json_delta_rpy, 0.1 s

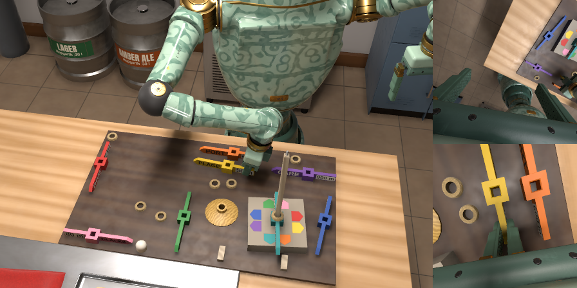R 391 -132 808, -7 -20 -98, -94 34 0, 9. L 481 240 1153, 0 0 -100, 0 -100 0, 110. Base. Camera 1270 -294 1890, -67 6 -74, 9 100 -1

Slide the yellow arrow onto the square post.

{"right": {"position": {"x": 0.0, "y": 0.0, "z": 4.0}, "grip": 0.00}}
